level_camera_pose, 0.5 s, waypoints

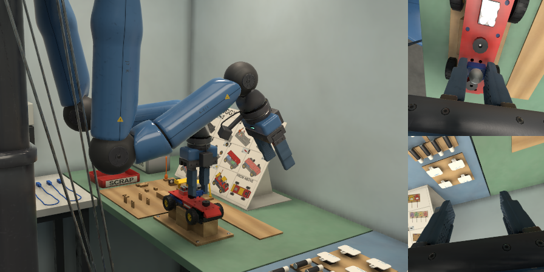R 184 336 1232, 45 87 22, -45 0 89, 68. L -5 480 1413, 0 100 0, 82 0 57, 27. Base. Camera 595, 1 23 97, 100 -2 0
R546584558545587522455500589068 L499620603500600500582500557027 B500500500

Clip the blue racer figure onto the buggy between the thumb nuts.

L499622604500600500583500555000
